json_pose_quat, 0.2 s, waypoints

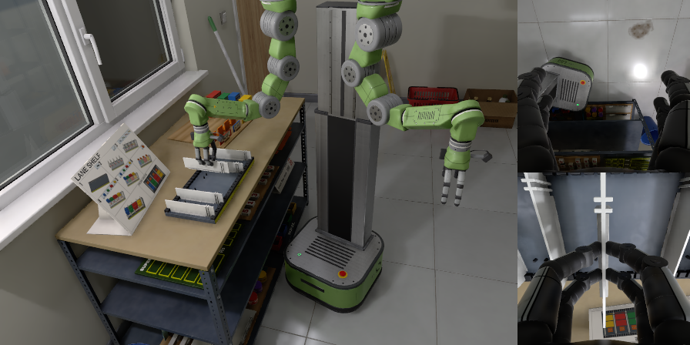R 439 -351 123, 0 -1 -100, 95 31 0, 0, tips 19 -7 146, 18 7 146, -18 7 146, -18 -8 146. L 212 528 167, 0 0 -100, 97 26 0, 126, tips 18 74 147, 18 -74 147, -18 -74 147, -18 74 147. Base. Camera 1326 699 957, -62 -55 -56, -60 79 -10
{"right": {"position": [0.439, -0.351, 0.123], "rotation": [0.003, 0.587, 0.809, -0.001], "gripper": 0.000, "thumb": [0.019, -0.007, 0.146], "index": [0.018, 0.007, 0.146], "middle": [-0.018, 0.007, 0.146], "ring": [-0.018, -0.008, 0.146]}, "left": {"position": [0.212, 0.528, 0.167], "rotation": [0.000, 0.608, 0.794, 0.001], "gripper": 0.126, "thumb": [0.018, 0.074, 0.147], "index": [0.018, -0.074, 0.147], "middle": [-0.018, -0.074, 0.147], "ring": [-0.018, 0.074, 0.147]}, "base": [0.000, 0.000, 0.000]}

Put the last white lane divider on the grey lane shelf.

{"right": {"position": [0.460, -0.320, 0.084], "rotation": [0.004, 0.582, 0.813, 0.003], "thumb": [0.019, 0.009, 0.138], "index": [0.018, -0.016, 0.134], "middle": [-0.018, -0.016, 0.134], "ring": [-0.018, 0.013, 0.135]}, "left": {"rotation": [0.002, 0.612, 0.791, 0.000]}}
